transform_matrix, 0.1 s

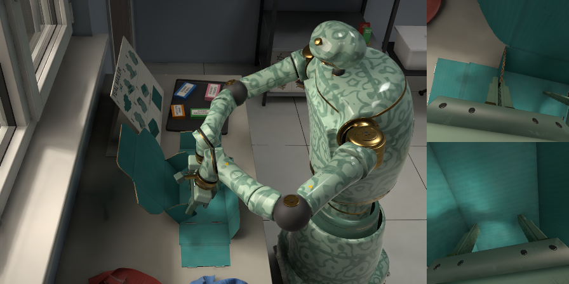R 538 38 735, 0 0 -100, 100 -6 0, 84. L 601 191 786, 35 -2 -94, -5 -100 0, 3. Base. Camera 689 1274 1941, -11 -77 -63, -99 11 4
right matrix: 0.064 0.998 0.000 0.538 0.998 -0.064 -0.003 0.038 -0.003 0.000 -1.000 0.735; gripper: 0.084
left matrix: 0.937 -0.050 0.345 0.601 -0.047 -0.999 -0.017 0.191 0.346 0.000 -0.938 0.786; gripper: 0.003
base: 0.000 0.000 0.000

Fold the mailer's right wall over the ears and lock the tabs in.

right matrix: 0.063 0.998 -0.003 0.538 0.998 -0.063 -0.004 0.038 -0.004 -0.003 -1.000 0.723; gripper: 0.085
left matrix: 0.938 -0.052 0.343 0.584 -0.047 -0.999 -0.023 0.191 0.344 0.006 -0.939 0.763; gripper: 0.004
